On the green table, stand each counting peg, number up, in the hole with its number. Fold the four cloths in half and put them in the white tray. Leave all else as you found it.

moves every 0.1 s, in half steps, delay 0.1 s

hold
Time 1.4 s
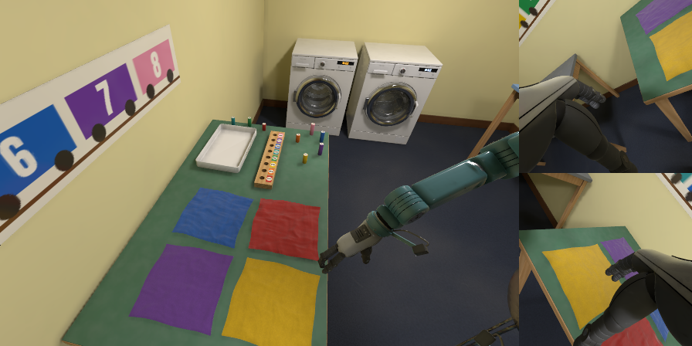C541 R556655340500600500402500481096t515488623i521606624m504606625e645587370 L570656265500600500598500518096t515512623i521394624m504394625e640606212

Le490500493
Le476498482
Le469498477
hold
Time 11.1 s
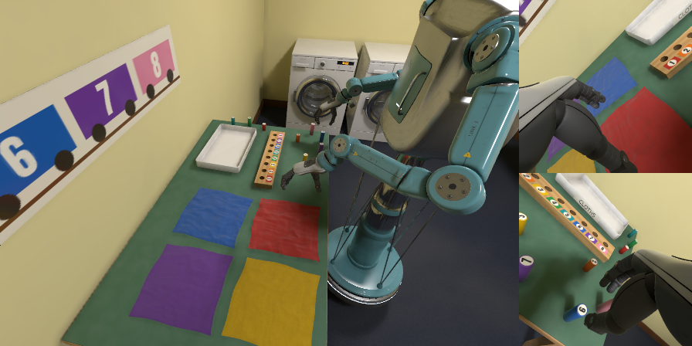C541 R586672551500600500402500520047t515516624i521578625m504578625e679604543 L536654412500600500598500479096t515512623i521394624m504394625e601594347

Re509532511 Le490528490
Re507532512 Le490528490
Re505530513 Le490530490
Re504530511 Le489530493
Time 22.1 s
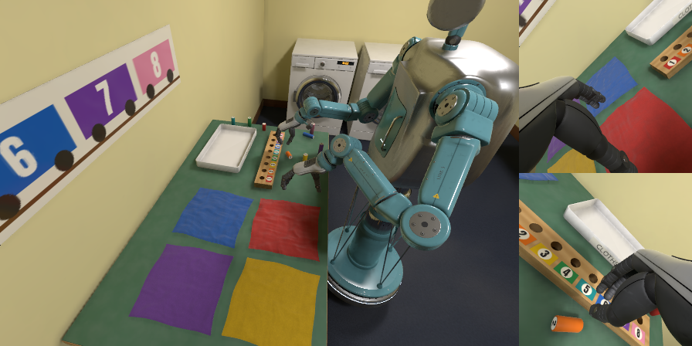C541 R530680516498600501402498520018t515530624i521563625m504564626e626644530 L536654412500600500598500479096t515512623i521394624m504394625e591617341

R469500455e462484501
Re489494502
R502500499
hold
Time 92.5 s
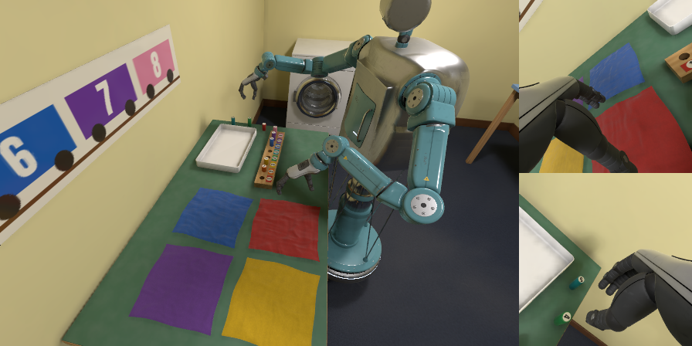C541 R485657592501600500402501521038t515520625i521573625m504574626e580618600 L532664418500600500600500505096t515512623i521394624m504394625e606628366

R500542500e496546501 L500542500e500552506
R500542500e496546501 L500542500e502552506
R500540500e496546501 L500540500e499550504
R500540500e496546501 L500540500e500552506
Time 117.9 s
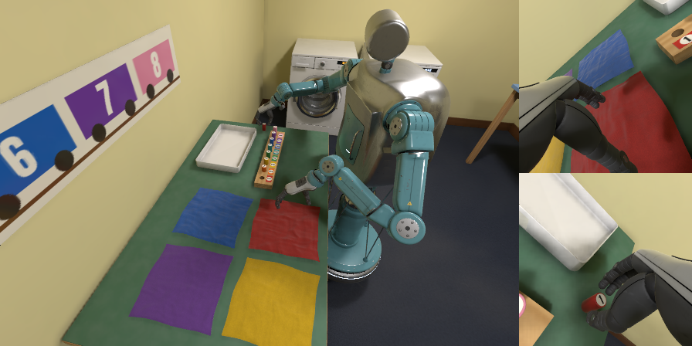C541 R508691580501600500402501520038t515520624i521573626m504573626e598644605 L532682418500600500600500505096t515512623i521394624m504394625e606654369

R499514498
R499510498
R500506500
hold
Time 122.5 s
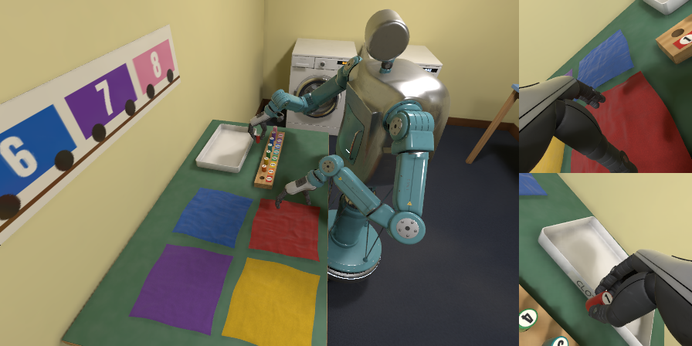C541 R497676520500600500400500506016t515529625i521559626m504560626e566656573 L532682418500600500600500505096t515512623i521394624m504394625e606654369

R487500421500494500500e467496445
R487500423498494501500
R487500423498494501500
R487500423
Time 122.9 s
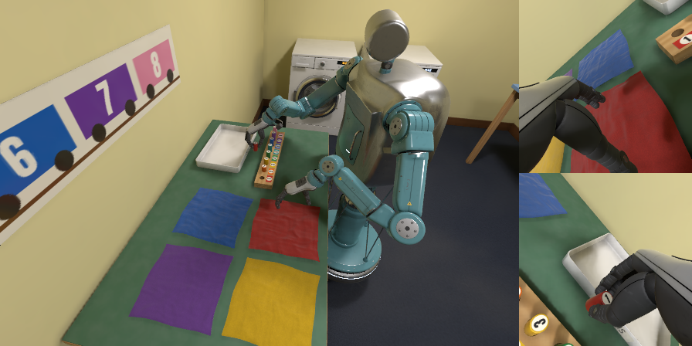C541 R495676503500600499400500502016t515529625i521559626m504560626e559656560 L532682418500600500600500505096t515512623i521394624m504394625e606654369

R489500422501496502500
R496502422501494502500
R511506425500494500500
R526508429500496500500
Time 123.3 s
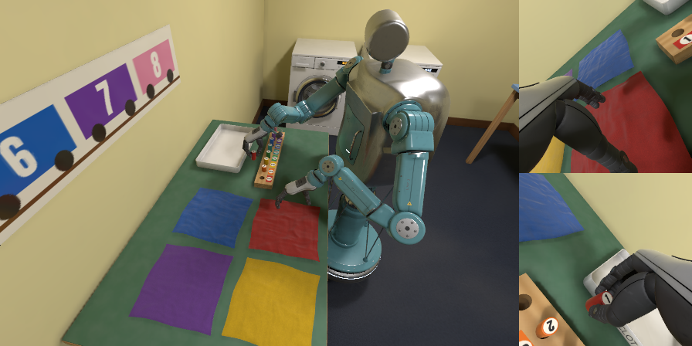C541 R493677487500600500400500498016t515529625i521559626m504560626e555655547 L532682418500600500600500505096t515512623i521394624m504394625e606654369

R537510430498496501500
R538512434498496501500e508504461
R531522446e508504469
R521530463500498500500
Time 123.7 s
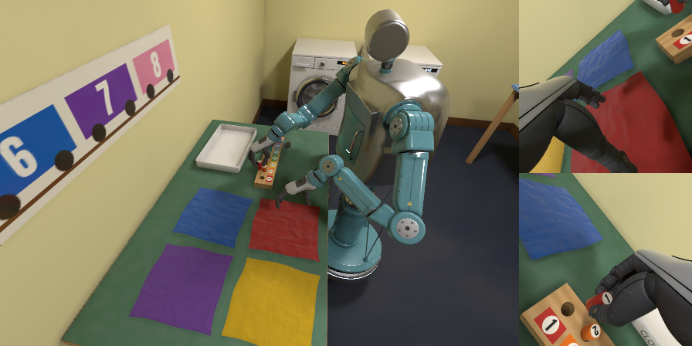C541 R500679472500600500400500495016t515529625i521559626m504560626e556655536 L532682418500600500600500505096t515512623i521394624m504394625e606654369

R511530480
R504522493t501507498
hold
R500504500
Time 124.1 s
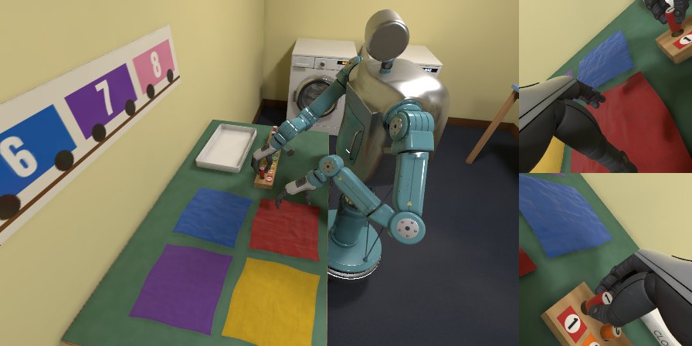C541 R503685468500600500400500495015t515529625i521560626m504560626e558657533 L532682418500600500600500505096t515512623i521394624m504394625e606654369

hold
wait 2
R501502502
R501504502
R500506500502500501500
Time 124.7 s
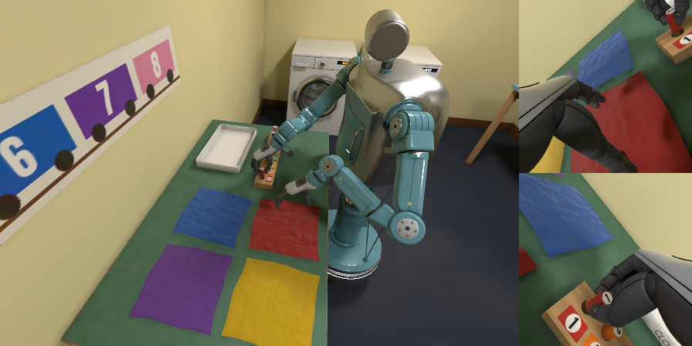C541 R503685468500600499400500495015t516529624i521560626m504560626e558657534 L532682418500600500600500505096t515512623i521394624m504394625e606654369

R502508499
R502510499
R500510500
R498510501
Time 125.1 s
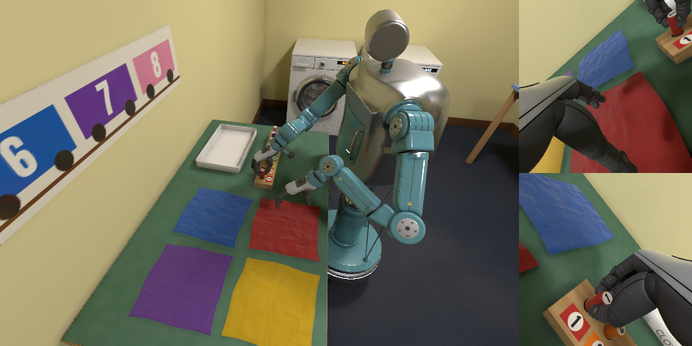C541 R503687468499600501400499495015t516529624i521560626m504560626e559658534 L532682418500600500600500505096t515512623i521394624m504394625e606654369

R500510500
R500510500
R500508500
R500508500
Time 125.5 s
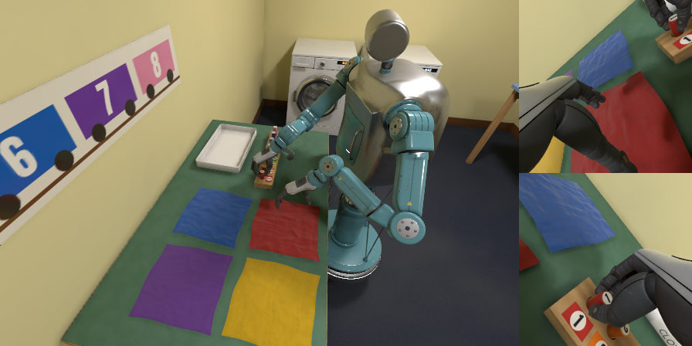C541 R503689468499600501400499495015t516529624i521560626m504560626e559658534 L532682418500600500600500505096t515512623i521394624m504394625e606654369

R500510500
R500508500
R500506500
hold
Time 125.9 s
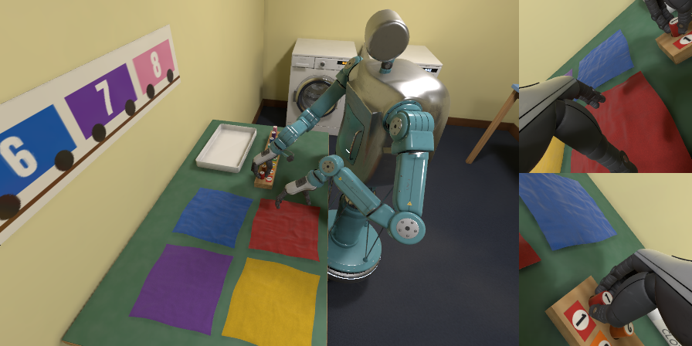C541 R503691468499600501400499495015t516529624i521560626m504560626e560659534 L532682418500600500600500505096t515512623i521394624m504394625e606654369

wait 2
Rt500503499i500498499m500498499
Rt500501500i500499500m500499500
Rt500499500i500501500m500501500
Rt500499500i500502500m500502500
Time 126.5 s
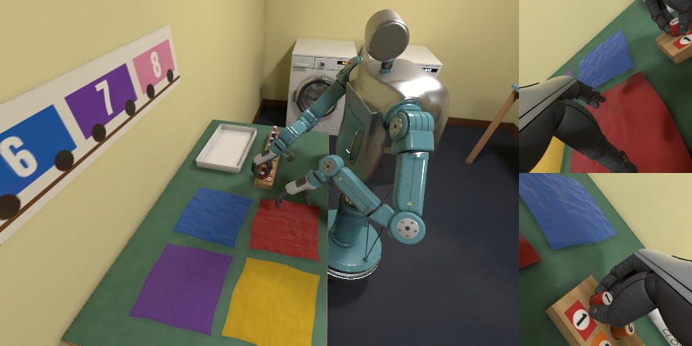C541 R503691468499600501400499495017t515528625i522560626m504560626e560659534 L532682418500600500600500505096t515512623i521394624m504394625e606654369

Rt500498500i500503500m500503500
Rt500497500i500503500m500503500
Rt500492500i500510500m500510500
Ri500511500m500511500
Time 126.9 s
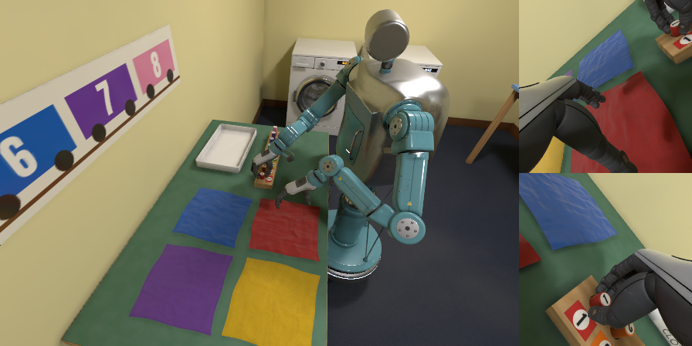C541 R503691468499600501400499495021t515526625i522563626m504563626e560659534 L532682418500600500600500505096t515512623i521394624m504394625e606654369

Rt500496500
hold
Ri500501500
hold
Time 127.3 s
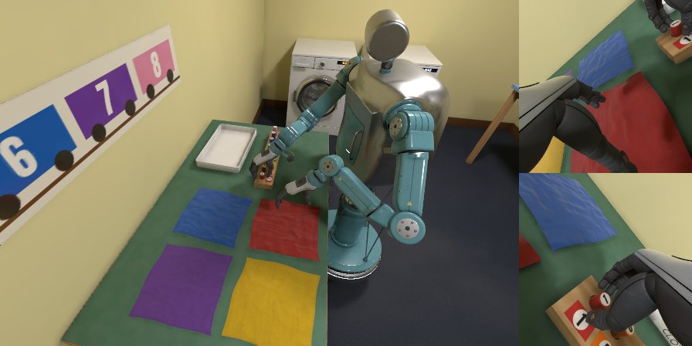C541 R503691468499600501400499495038t515520625i522574626m504574626e560659534 L532682418500600500600500505096t515512623i521394624m504394625e606654369

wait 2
R500492500 L497498505t500495501i500505501m500506500
R500482500 L495498514t500489501i500511501m500511500
R500466500 L490496525t500489501i500512501m500512500
R501454502t500499500i499501500m500501500 L485494535t500487500i500512500m500512500
R505452517t500494500i499506500m500506500 L481490544t500488500i500511500m500512500
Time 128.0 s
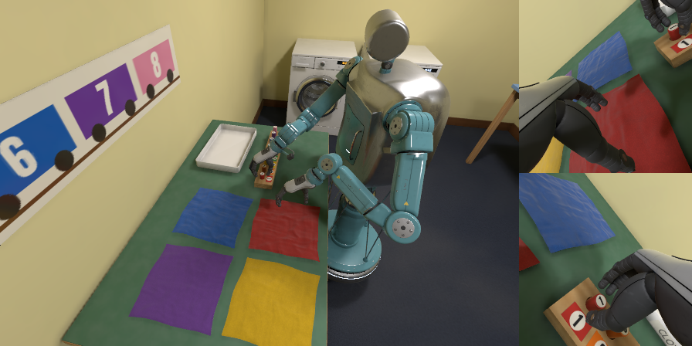C541 R503686468499600500400499495038t515520625i522574626m504574626e558657533 L531681422500600500600500505080t515501624i521406626m504405625e602657374

R512460538 L479490551t500488500i500511500m500512500
R519474555m500504499e500504548 L477490554t500496500i500501500m500501500
R523486564 L480490555t500486499i500507499m500504499
R524492568 L480490555t500497500i500504500m500504500
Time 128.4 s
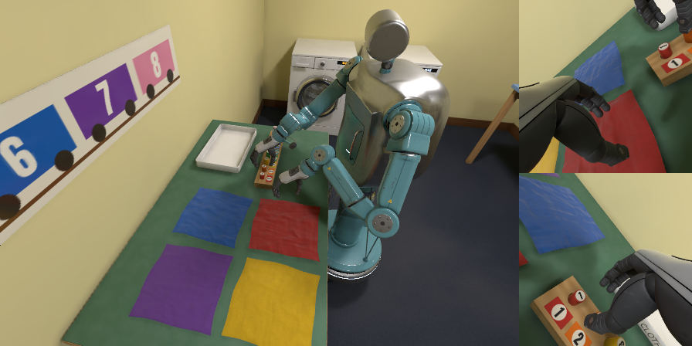C541 R506678477499600500400499495049t515515625i521579626m504579625e559658543 L526679433500600500600500505059t515490624i521416626m504415625e592662384

R523494568 L477490554t500498500
R523494568501498498500 L477490552500498500500t500495500i500504500m500502500
R522494567 L479490551t500501500i500501500m500501500
R520492561 L480492549m500501500
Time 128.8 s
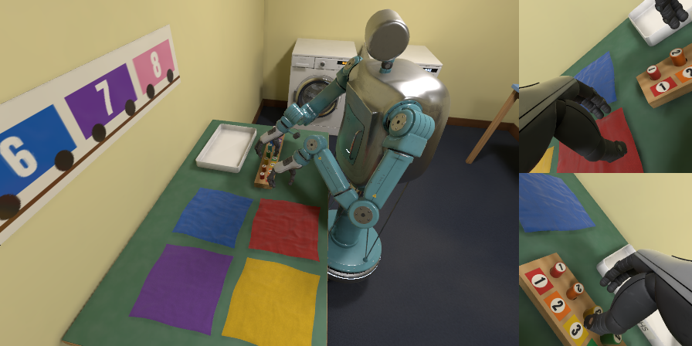C541 R510677490499600500400499494050t515514625i521579626m504579625e562660552 L522677443500600500600500506049t515484624i521421625m504420625e584663392

R518494551 L482492542i500498500
R512496536 L489494528i500499500
R508498523 L492496517
L496500507
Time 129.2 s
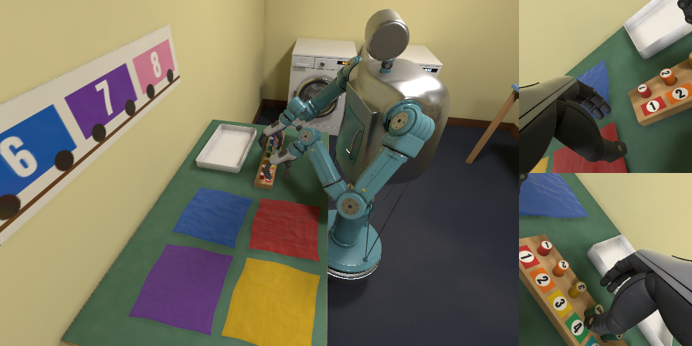C541 R514676501500600501400500494050t515514625i521579626m504579625e566661562 L518676452500600500600500506050t515485624i521421625m504421625e578664401

hold
R500500500
hold
B500501500
B499505498
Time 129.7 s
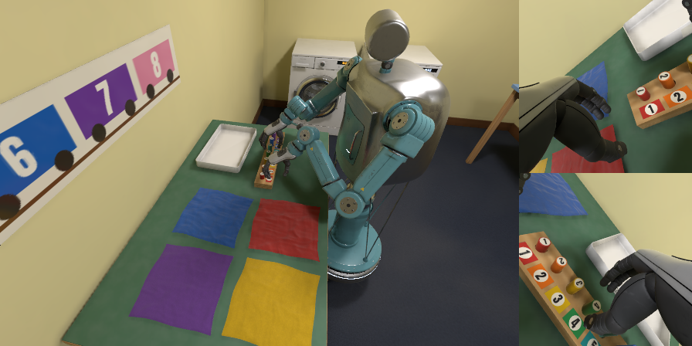C541 R515675503500600501400500494050t515514625i521579626m504579625e566661563 L518676453500600500600500506050t515486624i521421625m504421625e578664401

B498514494
B496524491
R501500496500500500500 B495533487
L501500498 B494541484
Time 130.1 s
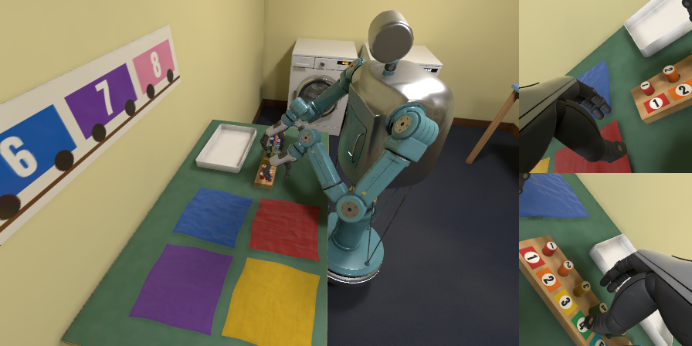C541 R517675498500600501400500496050t515514625i521579626m504579625e569661558 L519676448500600500600500504050t515486624i521421625m504421625e578664397

B493549481
B492555479
B492560477
B491563475
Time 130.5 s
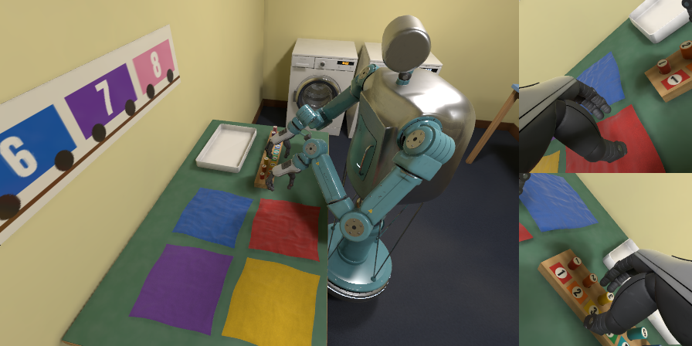C541 R522676482500600500400500502050t515514625i521579626m504579625e577661541 L521676432500600500600500498050t515486624i521421625m504421625e577664379

B491565474
B491565475
B491564475
B491562476
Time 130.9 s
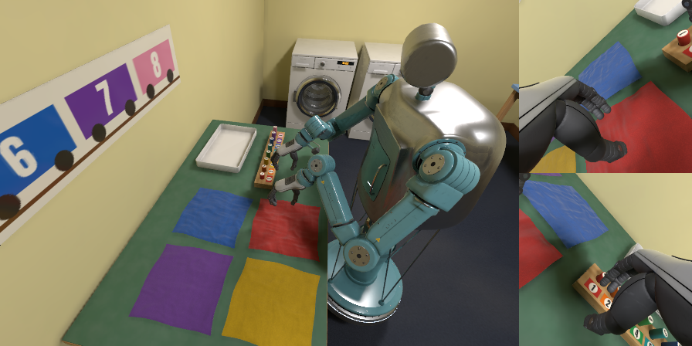C541 R528676459500600501401500511050t515514625i521579626m504579625e589661510 L522676409500600500599500489050t515486624i521421625m504421625e573664349

B492559477
B493553479
B494547482
B494539485
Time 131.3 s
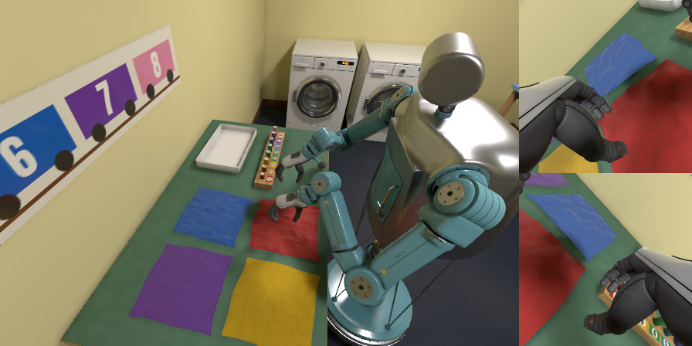C541 R530675443500600501401500517050t515514625i521579626m504579625e594661493 L522676394500600500599500483050t515486624i521421625m504421625e569664333

B495531488
B496522491
B498512495
hold
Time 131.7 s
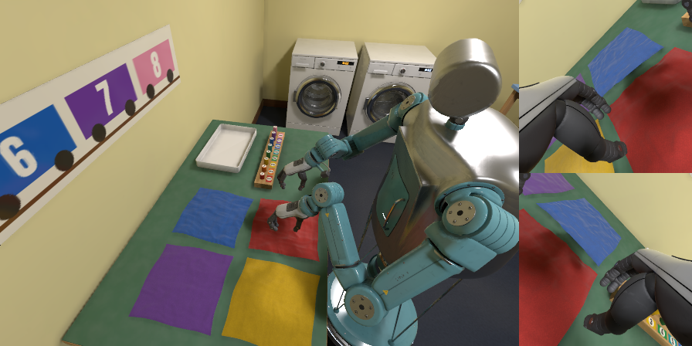C541 R532675434500600501402500520050t515514625i521579626m504579625e597661479 L522676385500600500598500480050t515486624i521421625m504421625e566664321

hold
hold
hold
hold
